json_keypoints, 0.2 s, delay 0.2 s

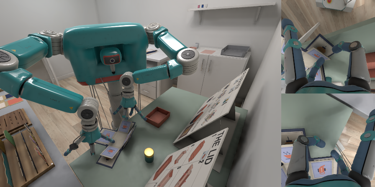R 415 -171 16, 3 -19 -98, -99 -15 0, 22, tips 0 -17 111, 97 0 108, 0 18 111, -96 0 109. L 294 28 36, 14 -11 -98, -79 59 -18, 29, tips 0 21 111, 90 0 114, 0 -21 111, -94 0 110. Base. Camera 829 -44 508, -82 23 -52, 30 95 -5
{"right": {"points": [411.9, -147.7, 134.1, 436.2, -167.5, 16.4, 394.8, -173.6, 16.3], "thumb": [0.0, -17.4, 110.8], "index": [96.7, 0.0, 108.0], "middle": [0.0, 17.8, 111.2], "ring": [-96.1, 0.0, 108.6]}, "left": {"points": [276.4, 40.9, 154.0, 274.5, 42.3, 31.6, 312.7, 13.5, 40.3], "thumb": [0.0, 21.0, 111.1], "index": [90.0, 0.0, 113.8], "middle": [0.0, -21.0, 111.1], "ring": [-94.1, 0.0, 110.4]}, "base": [0.0, 0.0, 0.000]}

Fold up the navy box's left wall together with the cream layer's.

{"right": {"points": [411.3, -143.9, 125.2, 435.7, -170.2, 8.7, 394.1, -176.0, 8.9], "thumb": [0.0, -17.5, 110.7], "index": [96.3, 0.0, 108.6], "middle": [0.0, 18.2, 111.5], "ring": [-83.7, 0.0, 118.0]}, "left": {"points": [277.3, 38.7, 136.2, 275.3, 39.8, 13.8, 313.3, 11.2, 22.5], "thumb": [0.0, 20.6, 111.1], "index": [94.5, 0.0, 109.8], "middle": [0.0, -20.7, 111.1], "ring": [-97.1, 0.0, 107.5]}, "base": [-0.1, 0.0, 0.000]}
